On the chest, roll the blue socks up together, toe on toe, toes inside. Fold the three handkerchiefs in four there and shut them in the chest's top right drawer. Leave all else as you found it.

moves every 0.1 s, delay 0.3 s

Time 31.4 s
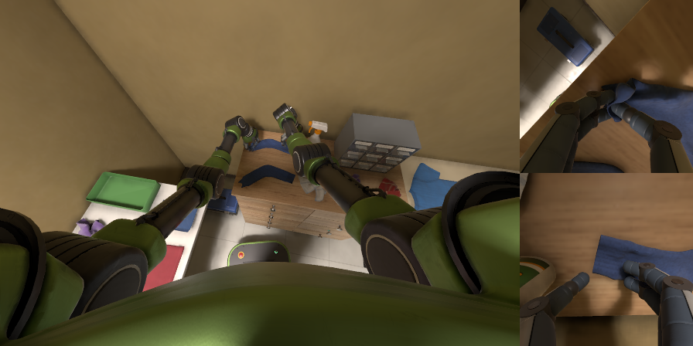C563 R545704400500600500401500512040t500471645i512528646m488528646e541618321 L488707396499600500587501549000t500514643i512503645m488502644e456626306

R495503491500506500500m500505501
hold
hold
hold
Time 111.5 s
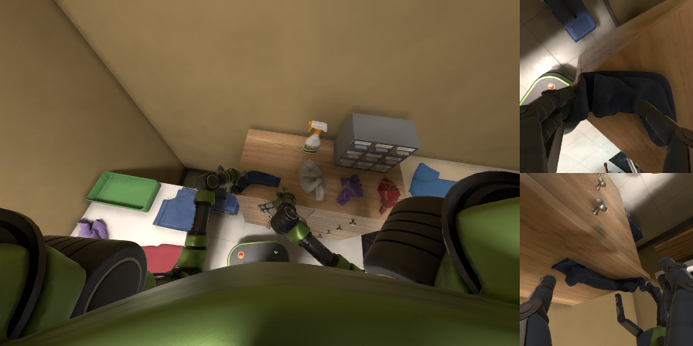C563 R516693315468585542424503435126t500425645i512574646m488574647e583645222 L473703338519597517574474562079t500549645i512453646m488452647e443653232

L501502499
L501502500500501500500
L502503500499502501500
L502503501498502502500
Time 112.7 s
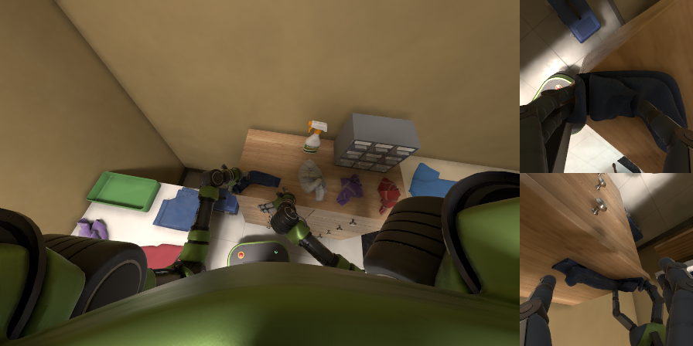C563 R516693315468585542424503435126t500425645i512574646m488574647e583645222 L475705339514598511578482559080t500549645i512452646m488452647e443654236

L502502500497501505500
hold
hold
L500500499
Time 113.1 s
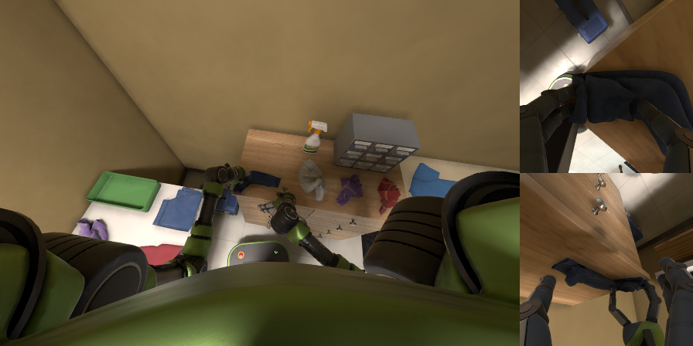C563 R516693315468585542424503435126t500425645i512574646m488574647e583645222 L476707340507600506580491559080t500549645i512452646m488452647e443654241

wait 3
L499500498t500495500i500505500m500504500
L497500497499500501500t500487500i500512500m500512500
L496500496i500512500m500512500
L496500496t500488500i500512500m500512500
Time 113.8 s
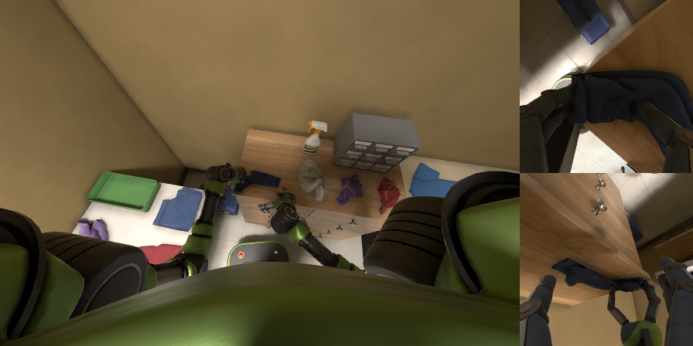C563 R516693315468585542424503435126t500425645i512574646m488574647e583645222 L476707340506600505581493558080t500549645i512452646m488452647e443654242

L496500497500500500500t500498500i500502500m500502500
L496500497t500491498i500507499m500507499
L496499497t500499500i500501500m500501500
L496499496t500491499i500507499m500507499
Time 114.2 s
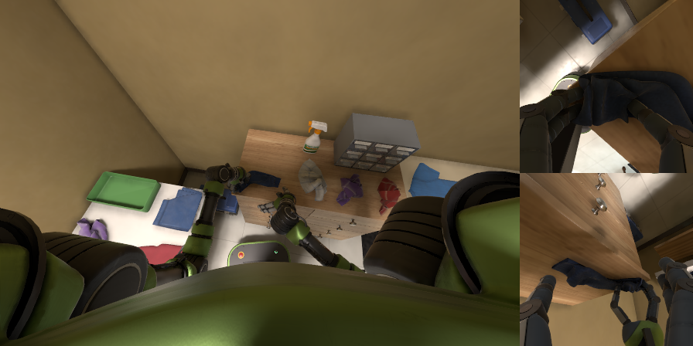C563 R516693315468585542424503435126t500425645i512574646m488574647e583645222 L475707339505600504581494558053t500535645i512465647m488465647e443654242

L496499496501500499500t500499501i500502500m500503500
L496500496t500494499i500505499m500505499
L496500497t500502501i500500501m500500501
L497500497501500499500
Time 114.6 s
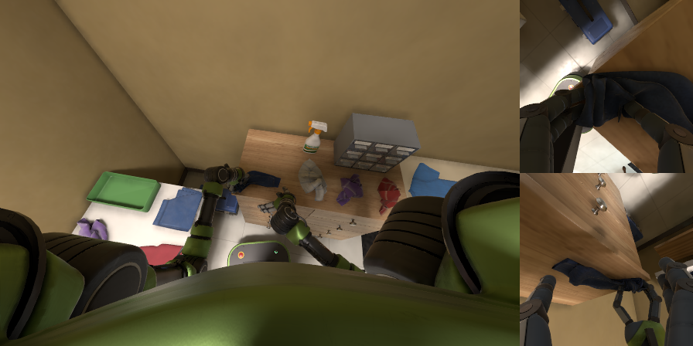C563 R516693315468585542424503435126t500425645i512574646m488574647e583645222 L474707338505600504581494558043t500530645i512469646m488469646e443654241

L497499497
hold
L499499498500500499500
hold
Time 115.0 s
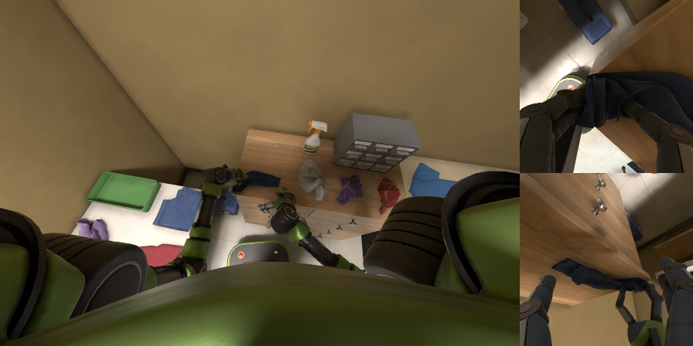C563 R516693315468585542424503435126t500425645i512574646m488574647e583645222 L473707337506600505581492558043t500530646i512470647m488470647e443654239

hold
hold
L502499501498500503500t500495500i500505500m500505500
L504498502496500507500m500506500
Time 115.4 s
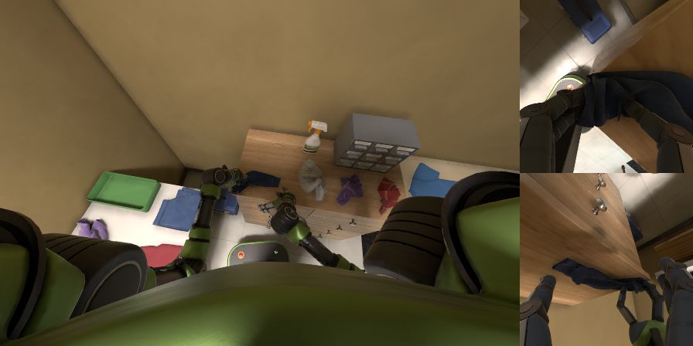C563 R516693315468585542424503435126t500425645i512574646m488574647e583645222 L473707337507600505581491558044t500531646i512470647m488470647e443654238

L505496503493500510500t500494500i500505500
L505496503492500512500t500497499m500502499
L505496503491500512500t500490497i500508498m500507498
L504496502491500513500t500496499i500503499m500503499
L503496501491500513500t500490497i500508498m500508498
